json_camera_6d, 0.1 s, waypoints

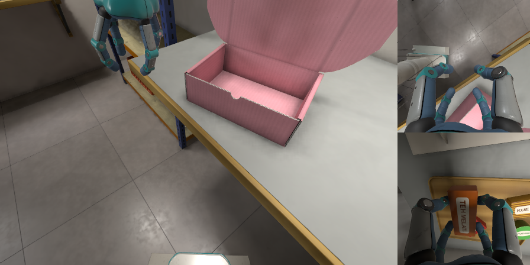R 742 226 118, 12 68 73, 21 -73 65, 64, tips 0 -38 123, 37 0 123, 0 40 123, -35 0 123. L -116 -130 323, -20 62 76, -72 -62 32, 54, tips 0 34 123, 34 0 123, 0 -33 123, -34 0 123. Base. Head 1 51. Camera 1092, 0 -63 -78
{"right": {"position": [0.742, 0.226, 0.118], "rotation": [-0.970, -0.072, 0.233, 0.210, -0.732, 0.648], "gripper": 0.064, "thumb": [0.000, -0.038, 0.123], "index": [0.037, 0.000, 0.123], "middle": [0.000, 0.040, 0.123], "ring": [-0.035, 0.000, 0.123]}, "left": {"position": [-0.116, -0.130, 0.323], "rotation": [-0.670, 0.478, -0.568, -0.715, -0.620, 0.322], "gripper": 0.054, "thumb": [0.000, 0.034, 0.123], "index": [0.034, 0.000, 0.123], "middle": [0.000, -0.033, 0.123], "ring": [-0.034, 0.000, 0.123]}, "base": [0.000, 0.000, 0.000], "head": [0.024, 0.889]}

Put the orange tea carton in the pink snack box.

{"right": {"position": [0.702, 0.160, 0.132], "rotation": [-0.989, 0.024, 0.146, 0.080, -0.746, 0.661], "gripper": 0.049, "thumb": [0.000, -0.028, 0.121], "index": [0.019, 0.000, 0.119], "middle": [0.002, 0.025, 0.120], "ring": [-0.020, -0.001, 0.119]}, "left": {"position": [-0.116, -0.129, 0.324], "rotation": [-0.671, 0.478, -0.567, -0.716, -0.618, 0.326], "gripper": 0.053, "thumb": [0.000, 0.034, 0.123], "index": [0.034, 0.000, 0.123], "middle": [0.000, -0.034, 0.124], "ring": [-0.034, 0.000, 0.123]}, "base": [0.000, 0.000, 0.001], "head": [0.021, 0.880]}
